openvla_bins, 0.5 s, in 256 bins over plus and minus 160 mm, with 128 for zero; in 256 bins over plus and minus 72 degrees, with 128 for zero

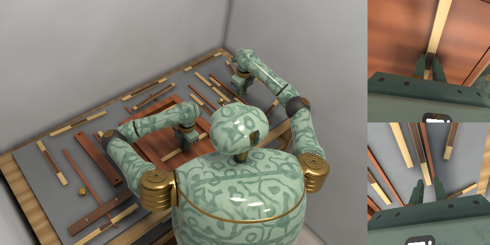R 267 -141 1516, 6 58 81, 78 -53 32, 24. L 4 99 1369, -4 66 75, 62 60 -49, 17. Base. Camera 1137, 5 -65 -76

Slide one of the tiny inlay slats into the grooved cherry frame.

128 128 128 128 128 128 56 82 82 164 128 128 128 28 128 128 128
